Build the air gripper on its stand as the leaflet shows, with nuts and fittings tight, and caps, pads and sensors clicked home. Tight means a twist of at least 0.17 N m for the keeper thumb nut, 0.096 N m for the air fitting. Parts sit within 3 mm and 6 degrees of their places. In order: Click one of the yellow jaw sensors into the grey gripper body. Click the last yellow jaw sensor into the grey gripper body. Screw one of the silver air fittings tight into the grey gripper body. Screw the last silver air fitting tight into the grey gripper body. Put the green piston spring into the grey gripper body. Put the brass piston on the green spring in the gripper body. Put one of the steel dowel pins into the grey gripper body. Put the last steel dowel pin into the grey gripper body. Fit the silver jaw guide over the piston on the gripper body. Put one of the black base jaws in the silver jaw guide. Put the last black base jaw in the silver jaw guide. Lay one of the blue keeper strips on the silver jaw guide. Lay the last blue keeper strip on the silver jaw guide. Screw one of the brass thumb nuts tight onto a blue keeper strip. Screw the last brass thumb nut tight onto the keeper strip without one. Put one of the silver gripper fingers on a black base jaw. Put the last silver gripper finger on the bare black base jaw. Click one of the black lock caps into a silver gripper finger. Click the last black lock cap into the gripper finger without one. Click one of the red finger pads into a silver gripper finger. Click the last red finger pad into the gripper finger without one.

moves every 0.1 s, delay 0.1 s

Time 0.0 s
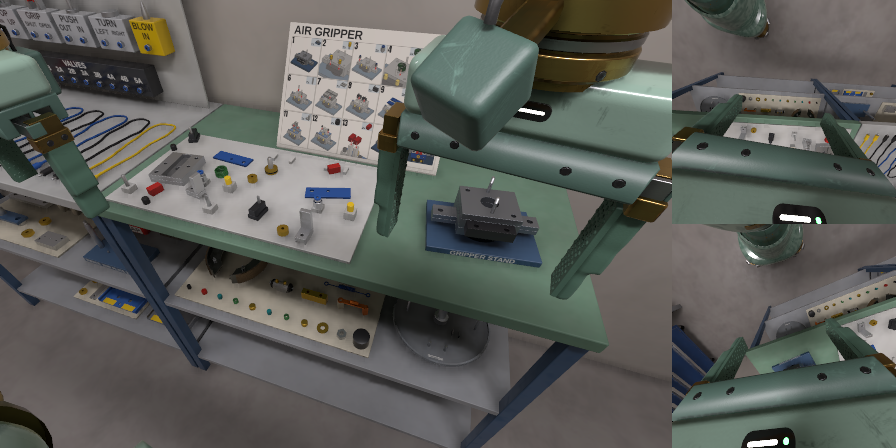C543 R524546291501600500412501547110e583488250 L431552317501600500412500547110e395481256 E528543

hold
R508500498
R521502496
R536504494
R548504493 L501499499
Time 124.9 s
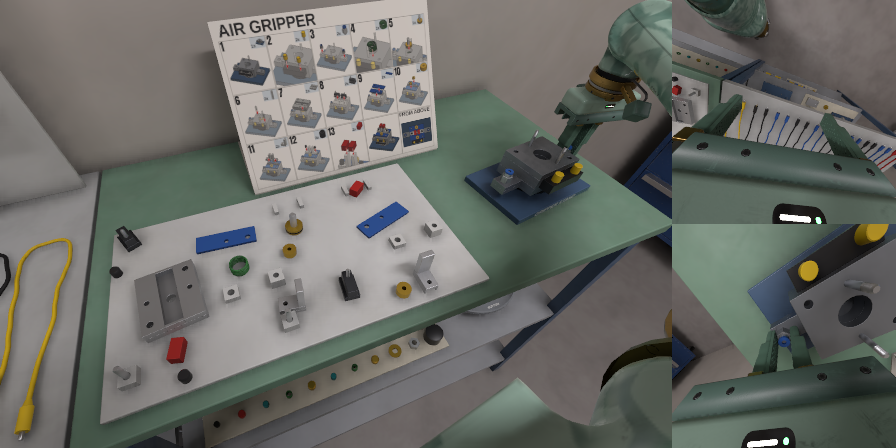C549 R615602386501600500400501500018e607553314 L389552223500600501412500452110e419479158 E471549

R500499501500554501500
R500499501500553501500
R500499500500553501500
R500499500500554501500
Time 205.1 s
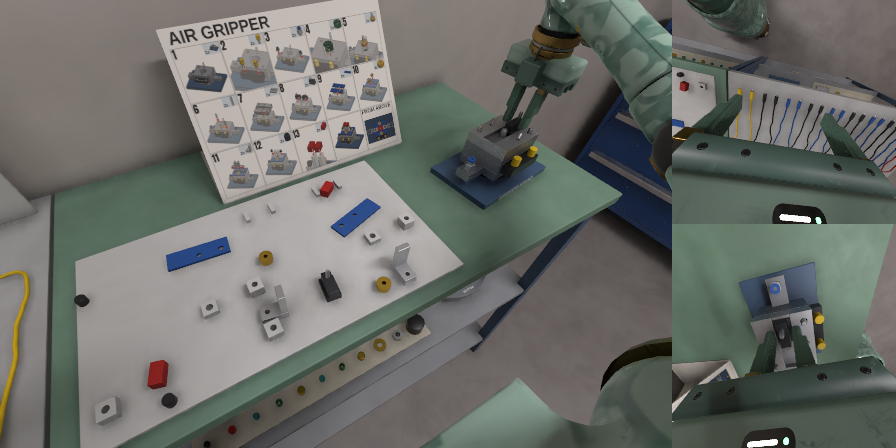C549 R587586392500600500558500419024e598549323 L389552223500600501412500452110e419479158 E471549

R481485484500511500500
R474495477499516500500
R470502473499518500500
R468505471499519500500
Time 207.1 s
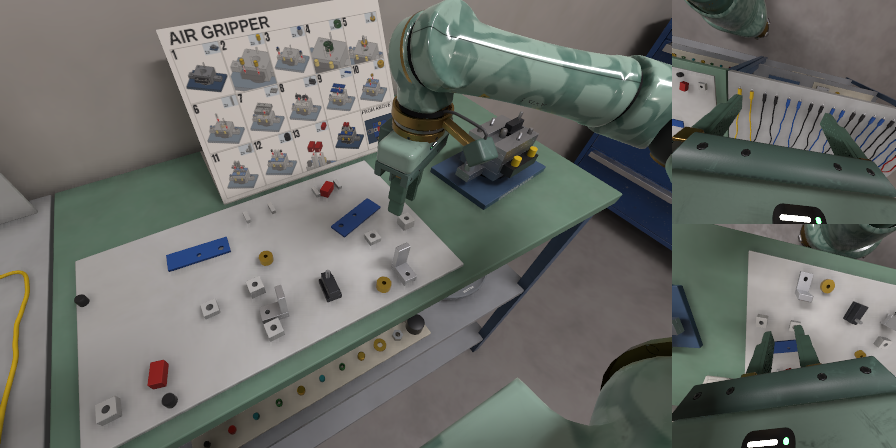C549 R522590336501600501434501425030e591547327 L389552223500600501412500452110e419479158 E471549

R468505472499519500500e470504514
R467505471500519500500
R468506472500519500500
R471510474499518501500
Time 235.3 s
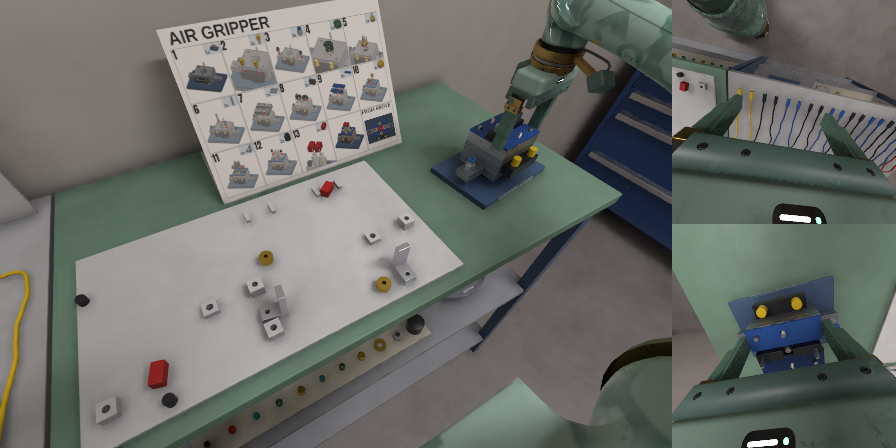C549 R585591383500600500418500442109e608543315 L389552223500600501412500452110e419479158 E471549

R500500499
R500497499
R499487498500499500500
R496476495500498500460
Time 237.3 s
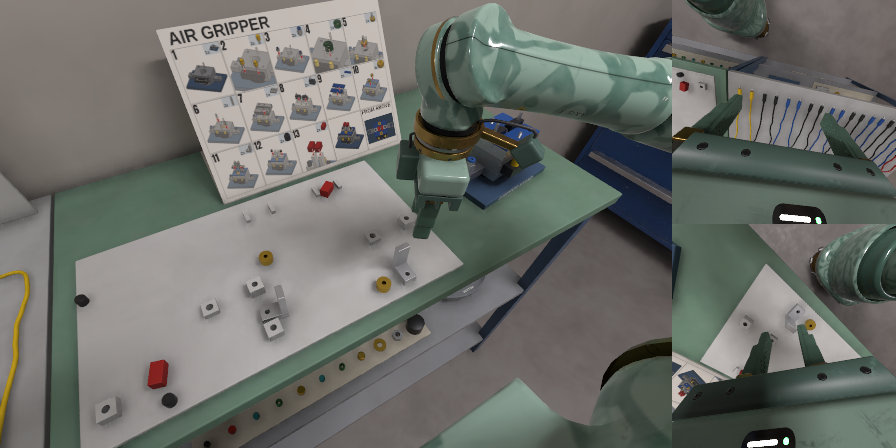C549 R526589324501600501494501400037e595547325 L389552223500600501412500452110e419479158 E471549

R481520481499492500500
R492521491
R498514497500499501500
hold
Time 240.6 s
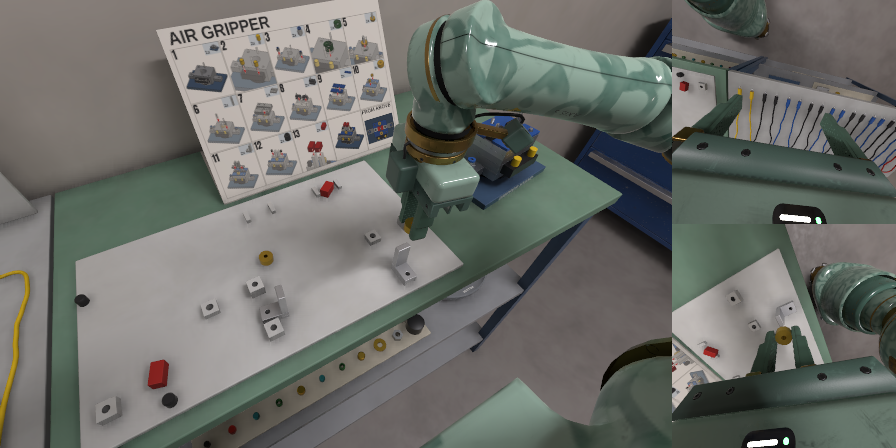C549 R530585328500600500539500408022e602546320 L389552223500600501412501452110e419479158 E471549

R539493538501467500500
R540493539502466500500
R540493539502465500500
R539493539501466499500
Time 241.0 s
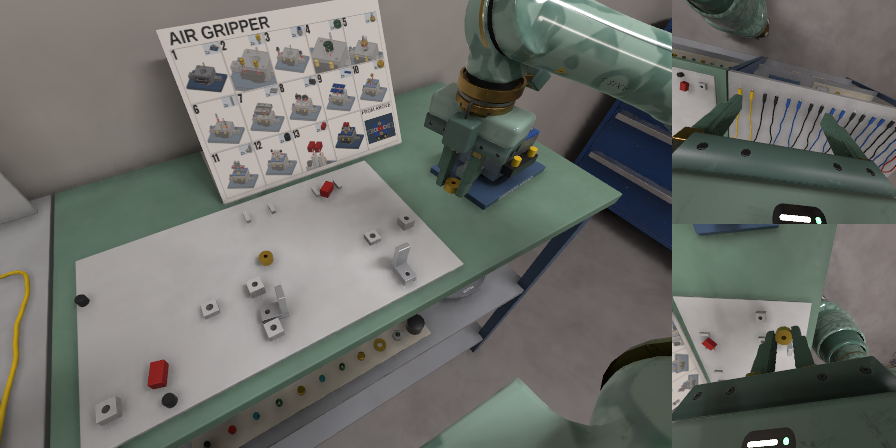C549 R547581344499600499578500438022e611544313 L389552223500600501412501452110e419479158 E471549

R540493539501466499500
R540493539502466500500
R539493538502466500500
R540493538502466499500
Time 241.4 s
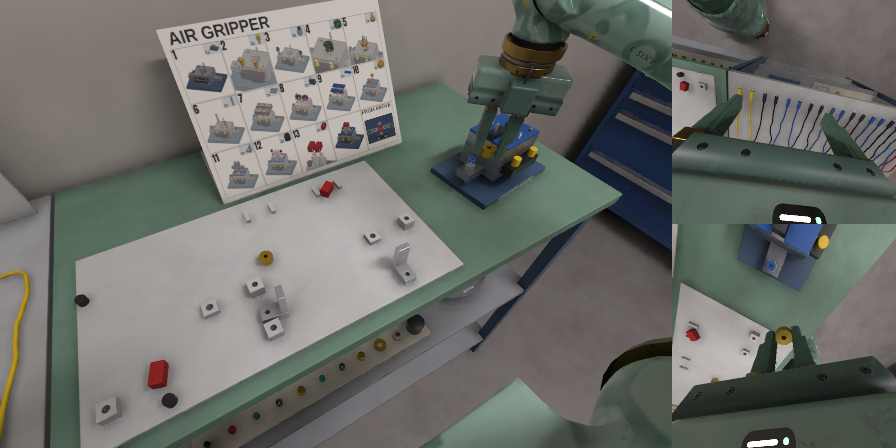C549 R564578360499600499599501484022e612544311 L389552223500600501412501452110e419479158 E471549

R539493539502466499500
R538495538501466499500
R534501533501471499500
R527509526502477499500e489509509
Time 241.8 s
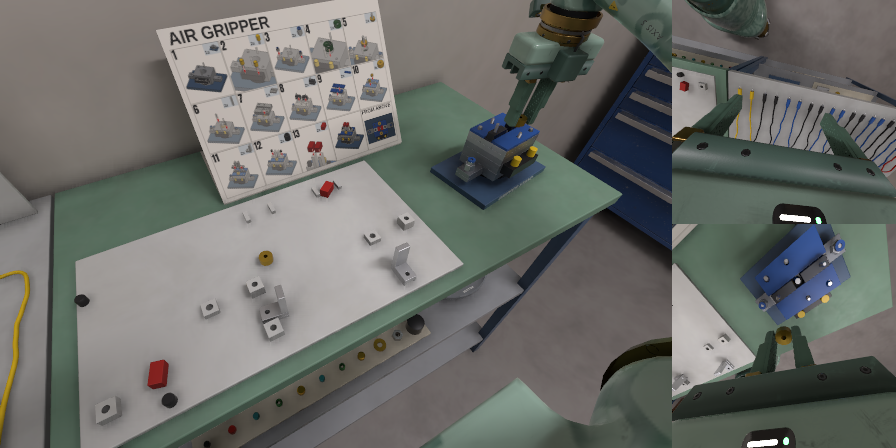C549 R580576376499600499594501533022e607547316 L389552223500600501412500452110e419479158 E471549

R516516516502486499500e494509504
R506518507
R501512501
hold
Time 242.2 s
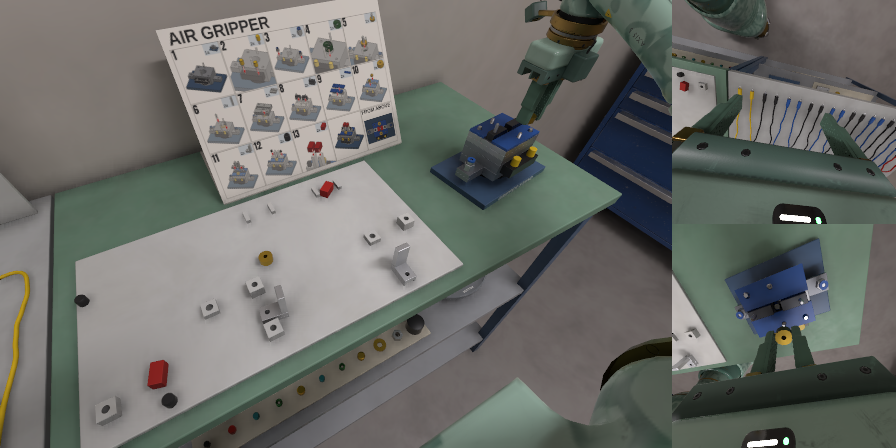C549 R586582382500600500587500549022e606550316 L389552223500600501412500452110e419479158 E471549

R500500500500500500500
hold
hold
hold
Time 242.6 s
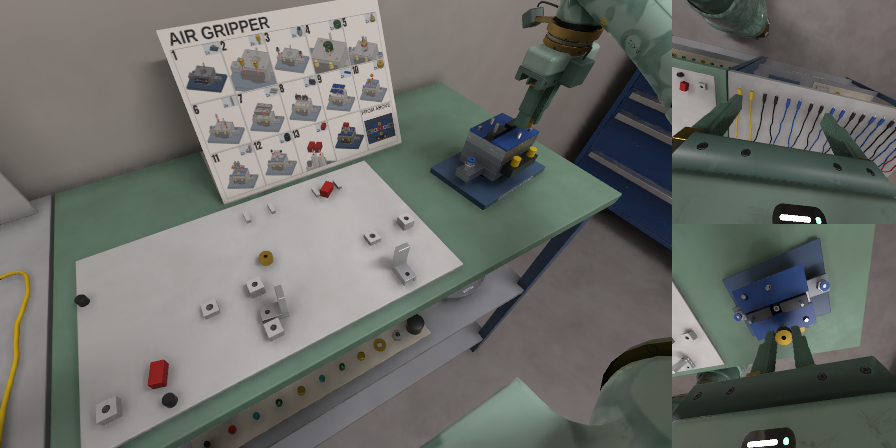C549 R586583382500600500587500549022e606550316 L389552223500600501412500452110e419479158 E471549

hold
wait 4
R500505499
R500509499
R501509499
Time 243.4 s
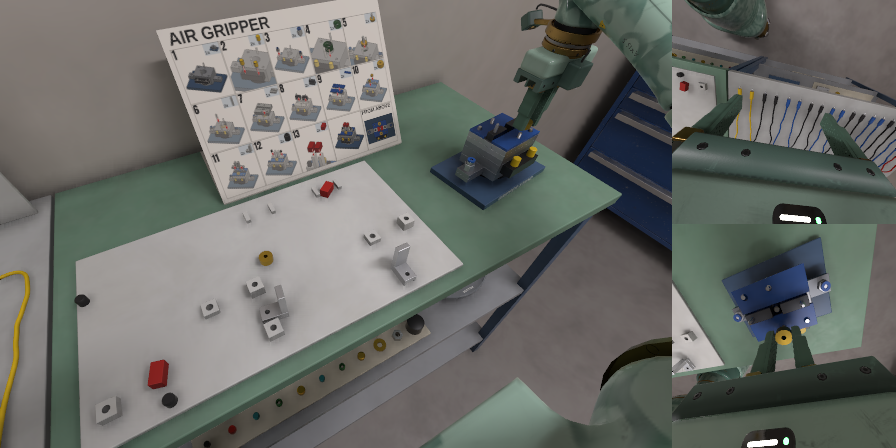C549 R586585382500600500587500549022e606551316 L389552223500600501412500452110e419479158 E471549

R500506499
R500505499
R500505500
hold
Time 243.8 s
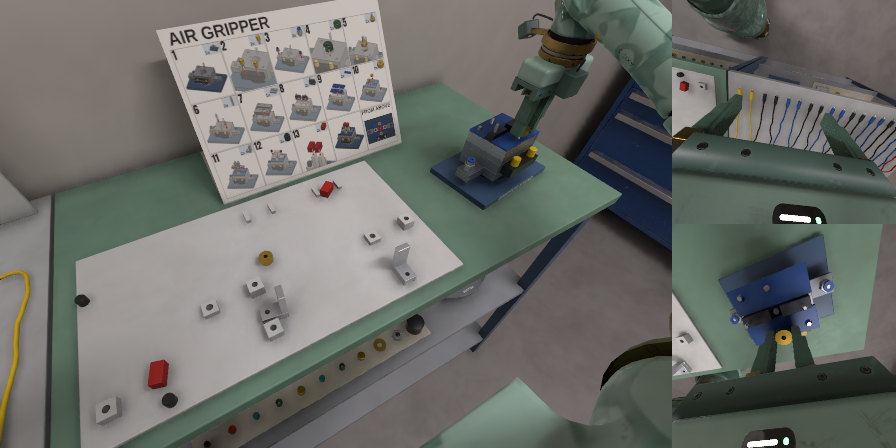C549 R586587382500600500587500549022e607552316 L389552223500600501412500452110e419479159 E471549

hold
hold
R500502499499522500500
R500502499499544500500
R500502499499553500500
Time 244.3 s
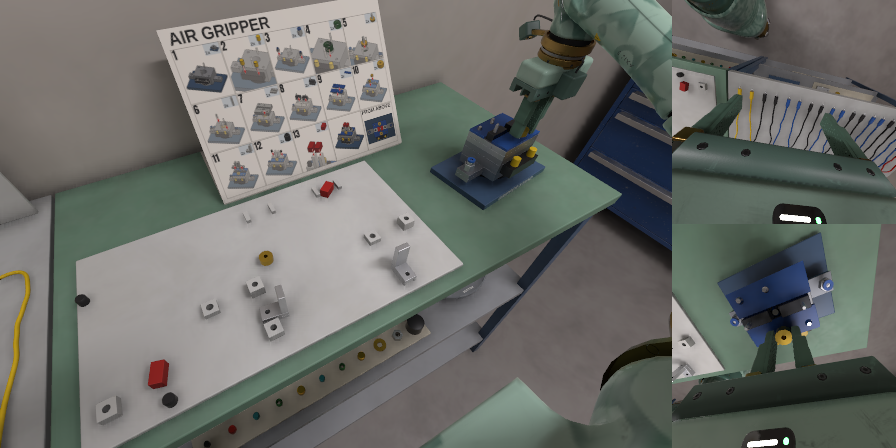C549 R586587382500600500596500529022e607551315 L389552223500600501412500452110e419479159 E471549

R501502500498553501500
R501501500498553501500
R501501500499554500500
R501501500499554500500
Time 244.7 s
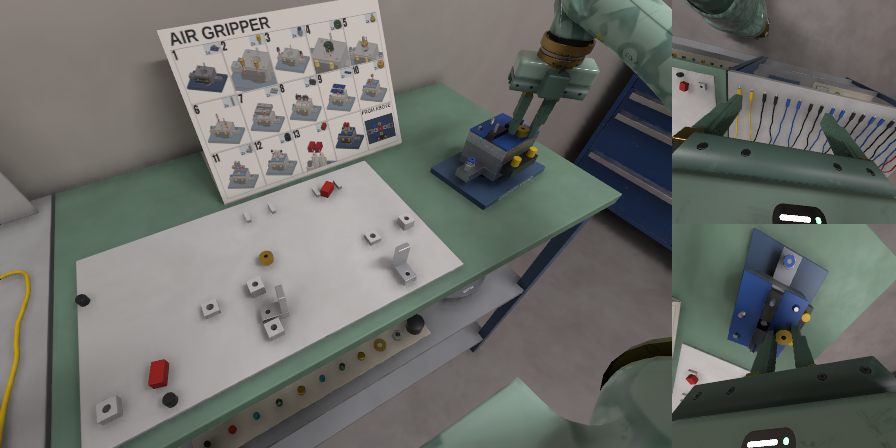C549 R586587382500600500588500453022e608548315 L389552223500600501412501452110e419479159 E471549

R501501499499554500500
R501501499499554500500
R501501499499553500500
R501501499499553501500
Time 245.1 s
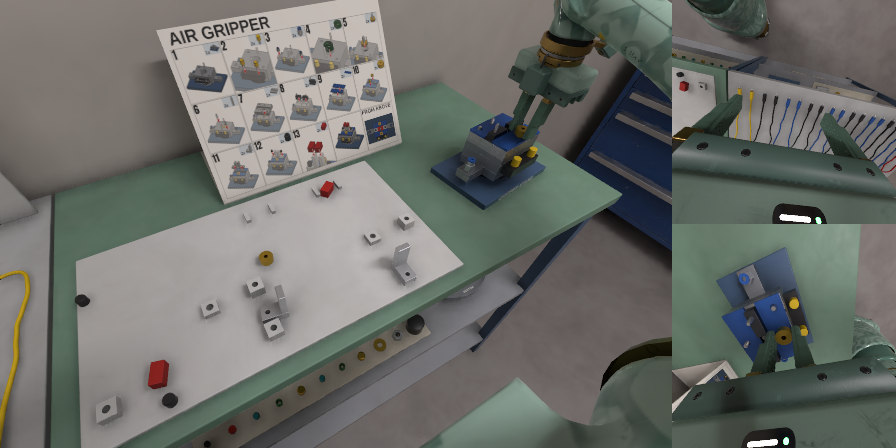C549 R586587382500600500528500404022e609546315 L389552223500600501412500452110e419479158 E471549

R501500499499553501500
R501500499498554500500
R501500499498554500500
R501500499499553500500
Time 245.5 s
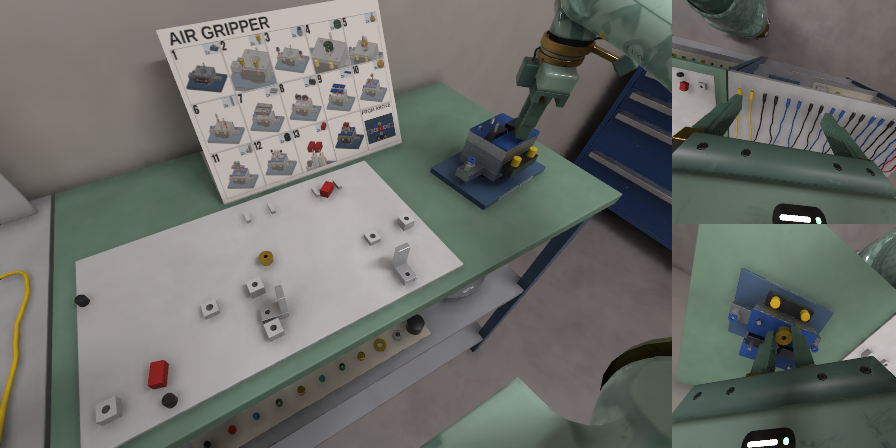C549 R586587382500600500452500412021e609545314 L389552223500600501412500452110e419479158 E471549

R501500499499553500500
R501500499499553501500
R501499499499554501500
R500499499499553501500
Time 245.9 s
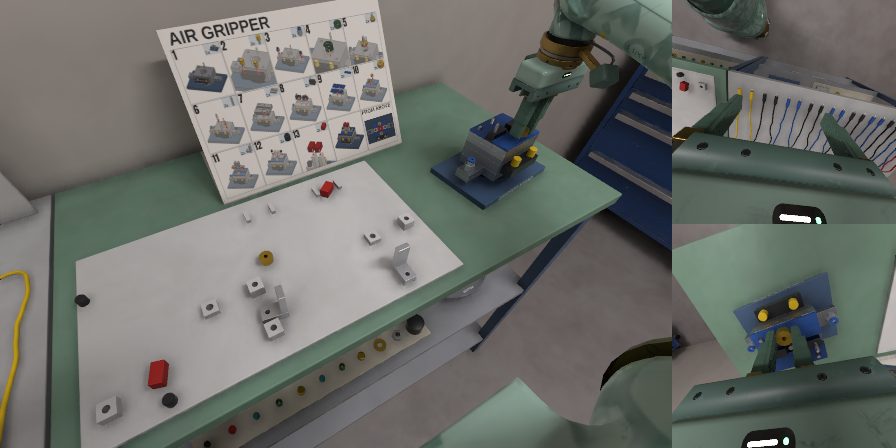C549 R586587382500600500404500472021e609544314 L389552223500600501412500452110e419479158 E471549

R500499499499553501500
R500499499499553501500
R501499499499553501500
R501499499499553501500
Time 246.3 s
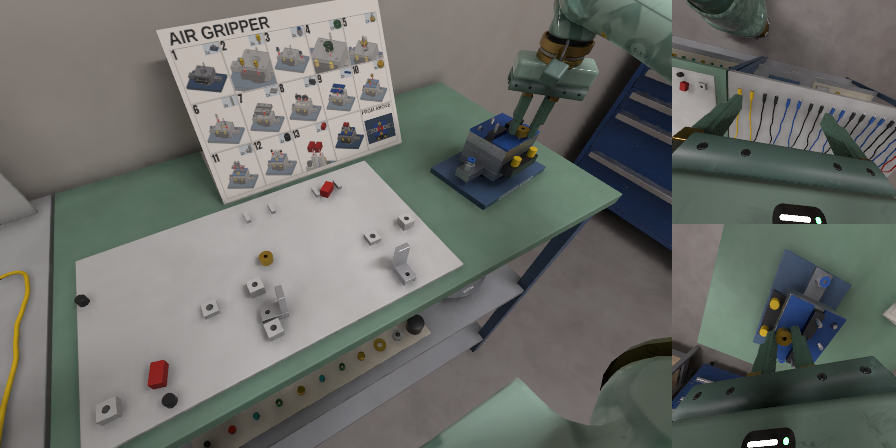C549 R586587382501600500413501549021e609543314 L389552223500600501412500452110e419479158 E471549

R501499499499549501500
R501499499499532501500
R501499499500512501513
hold
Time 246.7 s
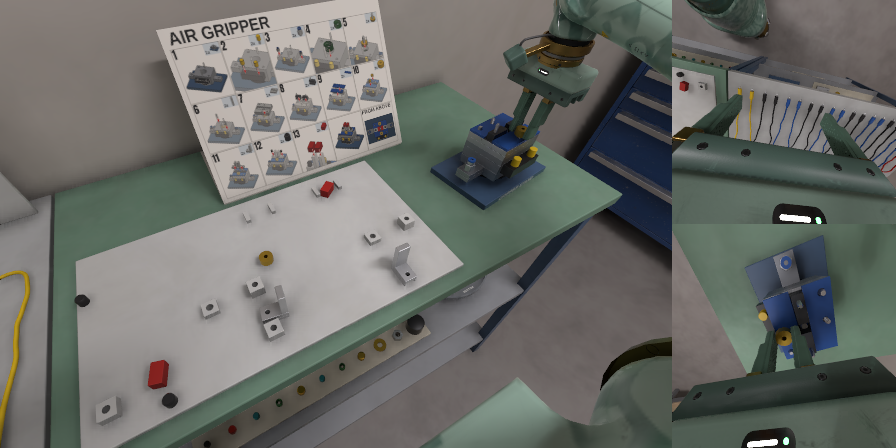C549 R586588382500600500454500589021e609542314 L389552223500600501412500452110e419479158 E471549

hold
hold
R499500500500496500500
R499500500500478500500
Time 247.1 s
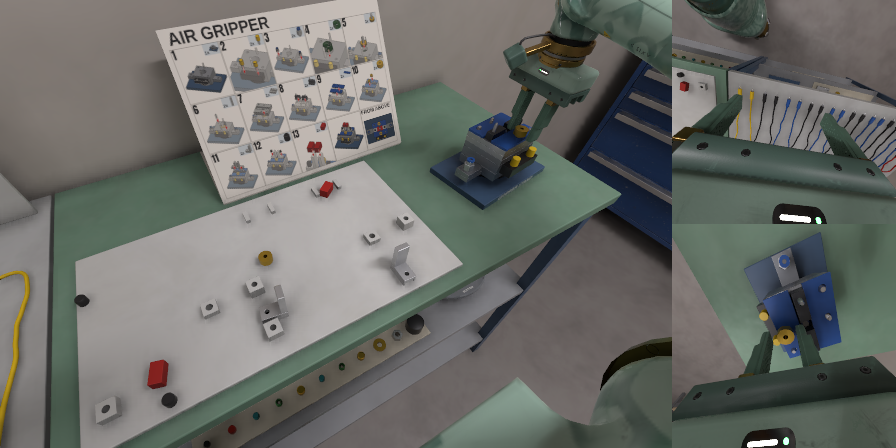C549 R586587382500600500453500588034e610542314 L389552223500600501412500452110e419479158 E471549

R500500500501458500500
R500500500501449499500
R500499500501447499500
R500500500500447500500
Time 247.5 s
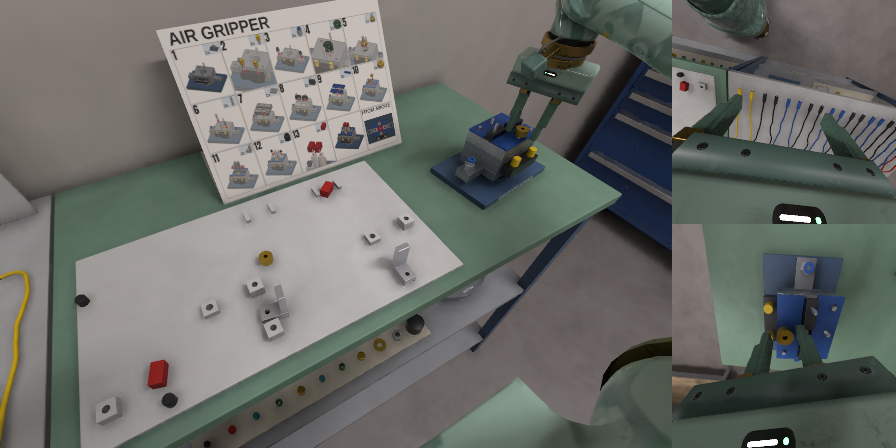C549 R586587382500600500411500546034e609543314 L389552223500600501412500452110e419479159 E471549

R500500499500447500500
R500500499501448500500
R500499500501448499500
R500499500501448499500
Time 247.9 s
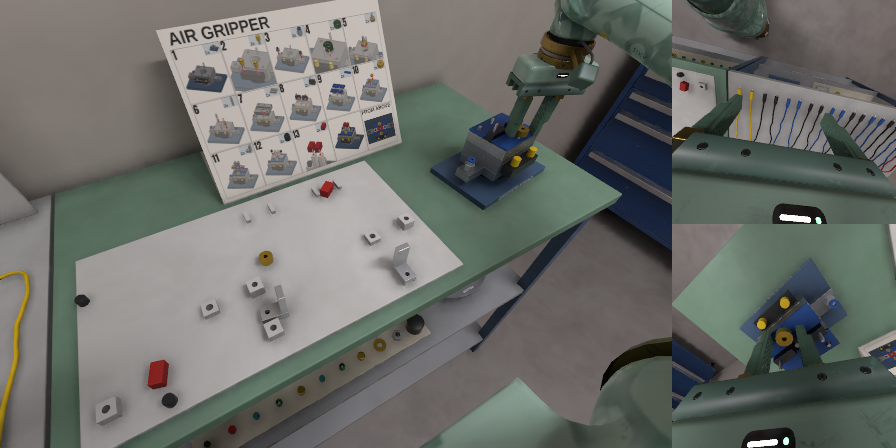C549 R586587382500600500408500461034e609544314 L389552223500600501412500452110e419479159 E471549

R500500500501447500500
R501500499501447500500
R501500499501447499500
R500500500501447499500
